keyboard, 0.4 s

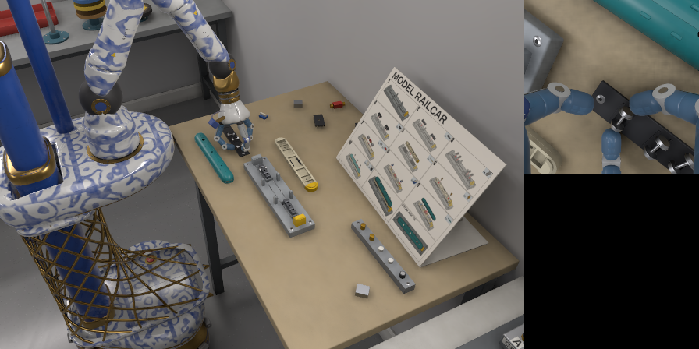R -93 940 1153, 15 94 -29, -44 33 84, 35, tips 0 -26 132, 22 13 132, -22 12 133. Base. Camera 950, -2 67 74, 100 3 0

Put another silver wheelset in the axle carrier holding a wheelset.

> x12 thumb 0 6 0 index -4 -3 0 middle 5 -3 0
